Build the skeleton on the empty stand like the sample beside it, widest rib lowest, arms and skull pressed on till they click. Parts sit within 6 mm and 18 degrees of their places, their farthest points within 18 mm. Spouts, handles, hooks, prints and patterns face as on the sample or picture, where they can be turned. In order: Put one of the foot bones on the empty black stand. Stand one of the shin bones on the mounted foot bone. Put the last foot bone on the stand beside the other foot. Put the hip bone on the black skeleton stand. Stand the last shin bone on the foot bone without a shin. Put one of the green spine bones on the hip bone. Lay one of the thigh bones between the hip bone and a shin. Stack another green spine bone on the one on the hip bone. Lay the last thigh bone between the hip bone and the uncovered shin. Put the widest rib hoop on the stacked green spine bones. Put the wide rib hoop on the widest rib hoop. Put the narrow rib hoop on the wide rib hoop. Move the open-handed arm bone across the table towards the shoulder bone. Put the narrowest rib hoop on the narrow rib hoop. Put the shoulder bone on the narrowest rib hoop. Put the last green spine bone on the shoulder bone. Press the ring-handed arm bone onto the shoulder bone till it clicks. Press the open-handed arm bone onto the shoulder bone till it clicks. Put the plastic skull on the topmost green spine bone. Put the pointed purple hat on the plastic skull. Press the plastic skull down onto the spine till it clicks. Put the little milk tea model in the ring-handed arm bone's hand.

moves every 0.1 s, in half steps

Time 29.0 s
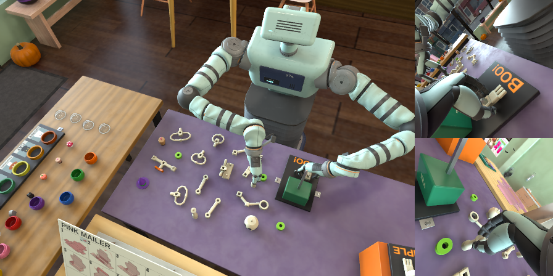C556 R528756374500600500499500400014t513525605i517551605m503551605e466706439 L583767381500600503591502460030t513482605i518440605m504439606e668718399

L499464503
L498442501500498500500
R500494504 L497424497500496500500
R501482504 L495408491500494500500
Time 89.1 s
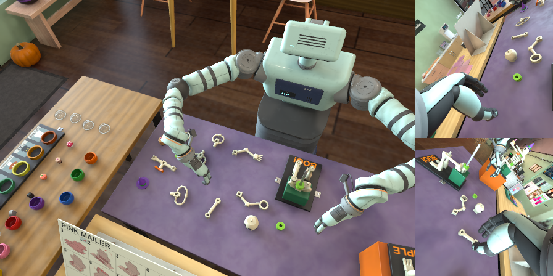C556 R478735364499600500572501431021t513522605i518556606m504556606e454707452 L578737319500600501586500552037t513485605i517435606m503435605e662699366

B513523500
hold
R495496510
hold
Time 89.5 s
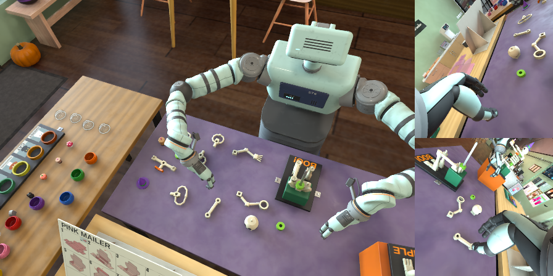C556 R480735362499600500572500431021t513522605i518556606m504556606e457707448 L580736317500600500586500552037t513485605i517435606m503435605e666698361

hold
hold
hold
hold
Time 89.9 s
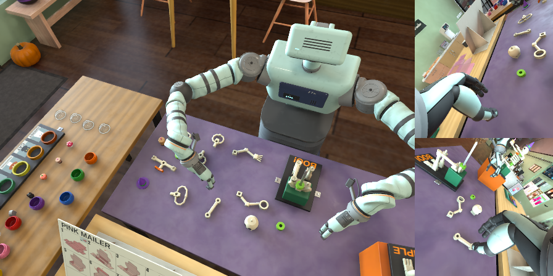C556 R480735361499600500572501431021t513522605i518556606m504556606e458707447 L580736317500600501586499552037t513485605i517435606m503435605e666699361

hold
hold
hold
L488508507503500501500t500503500i500498500m500498500
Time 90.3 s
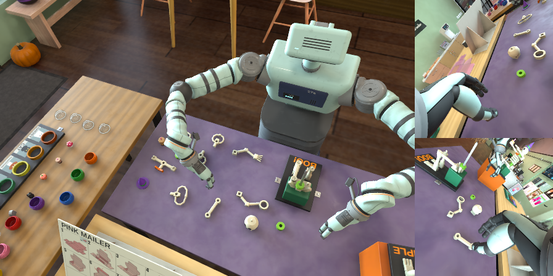C556 R480735362499600500572500431021t513522605i518556606m504556606e458707447 L580736317500600501586499552038t513485605i517435606m503435605e666698361

L475518512505500502500t500504500i500497500m500497500
L462528517508502505500m500497500
L451538523512502508500
L442544527517502511500
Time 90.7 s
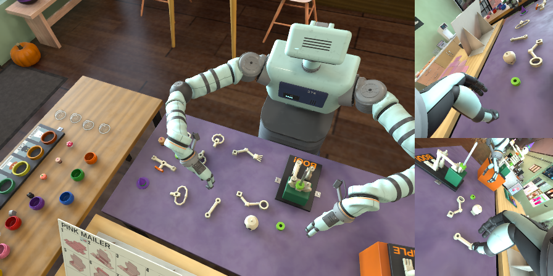C556 R480735362499600500572500431021t513522605i518556606m504556606e458707447 L572742321497600507586499551044t513489605i517433606m503432605e661703359

L438550528520502514500
L436552529520502514500
L437552526520502514500
L443546524517502511500
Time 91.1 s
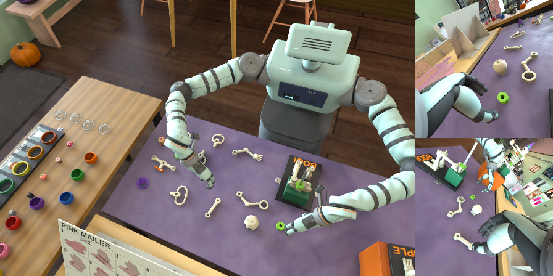C556 R480735362499600500572500431021t513522605i518556606m504556606e458707447 L556756328487596525587499549044t513489605i517432606m503432605e651713356

L453542522512500508500
L466532517507500506500
L477524513504500505500
L488514509
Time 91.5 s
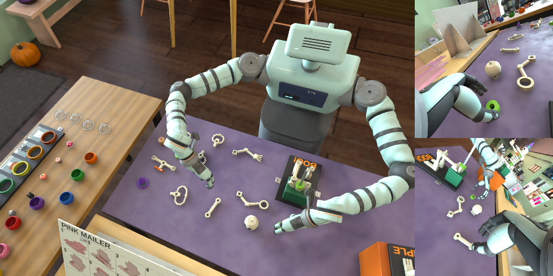C556 R480735362499600500572500431021t513522605i518556606m504556606e458707447 L548763331483594530587500549044t513489605i517432606m503432605e645719356

L497504503
hold
L501498502
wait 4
L503496501
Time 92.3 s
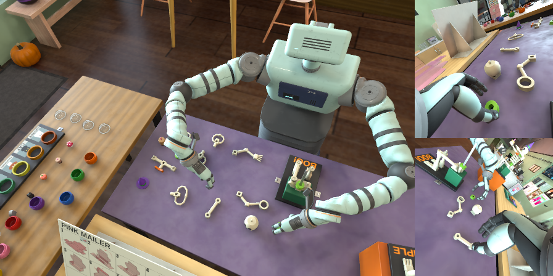C556 R480735362499600500572500431021t513522605i518556606m504556606e458707447 L548764331483594530587500549044t513489605i517432606m503432605e645720356

L504496500
hold
hold
hold
L501512504t500494500i500505500m500505500
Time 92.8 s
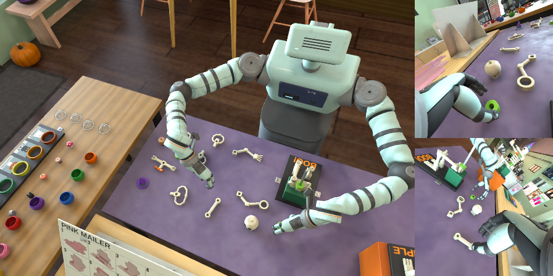C556 R480735362499600500572500431021t513522605i518556606m504556606e458707447 L548764331483594530587500549044t513489605i517432606m503432605e645720356

L501524504
L501524502i500505500m500505500
L501518502t500497499m500501500
L503510501t500491498i500506498m500503499
